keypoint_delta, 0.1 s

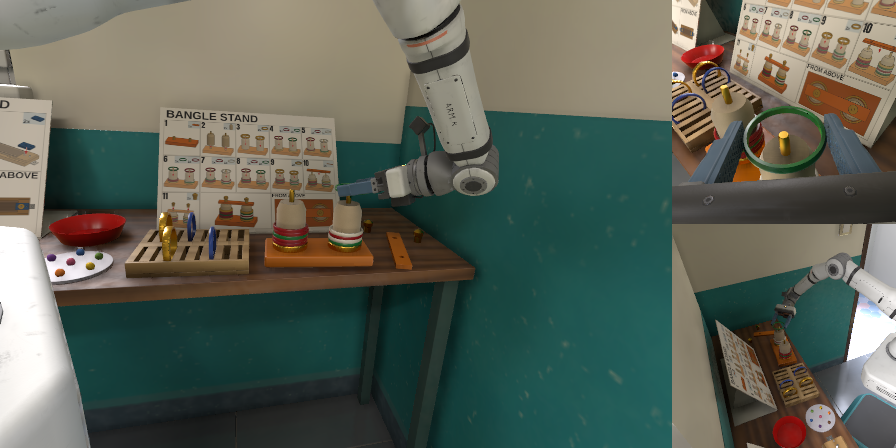R 45 151 686, -82 30 48, 50 0 87, 67. Base. Camera 302, 2 32 95, 100 -7 0

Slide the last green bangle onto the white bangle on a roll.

R495526501502502506499503497 B500500500
